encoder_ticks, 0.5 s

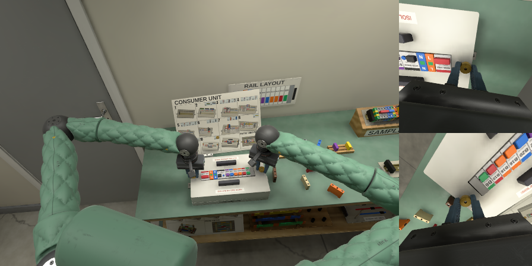R joints 83 60 -84 125 -93 92 85, 630 -256 92, 0 0 -100, 35 94 0, 24. L joints 96 36 -99 128 -90 83 -84, 566 36 91, 1 0 -100, -8 100 0, 24. Torso joints 623. Camera 9 -181 992, 65 19 -73, 18 -98 -10
2991,2727,1097,3466,987,3097,3017,24,3141,2460,925,3501,1023,2994,1087,24,623

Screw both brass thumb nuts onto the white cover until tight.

2990,2726,1101,3464,991,3098,3717,0,3142,2460,927,3503,1026,2994,379,0,621
